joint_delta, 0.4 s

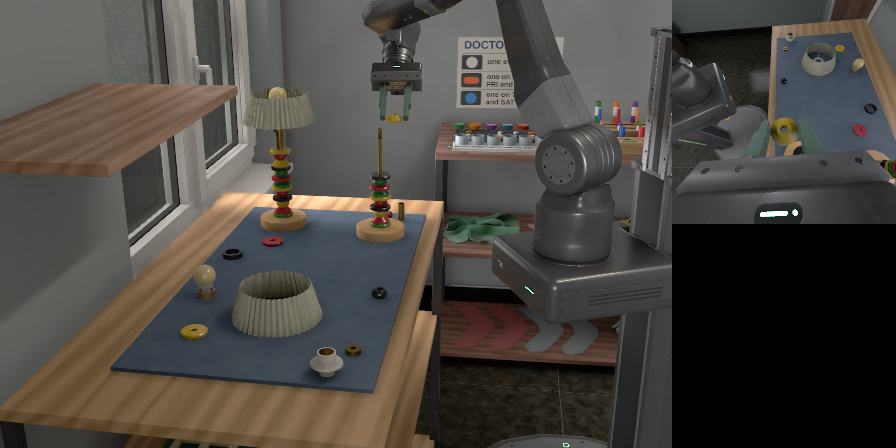R joints 65 37 71 33 104 47, 300 -363 300, 27 66 -70, 92 -38 0, 39. Torso joints 454. Base. Camera 838 1338 699, -22 -91 -34, -97 24 -2

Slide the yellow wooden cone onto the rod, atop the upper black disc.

R558498494556439594495 B500500500
